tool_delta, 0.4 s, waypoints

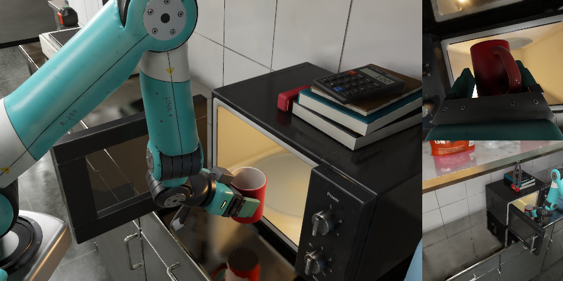R 56 549 642, 69 55 47, -56 0 83, 77. Camera 682, 0 54 84, 100 0 0

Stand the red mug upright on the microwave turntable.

R465487564500500500489
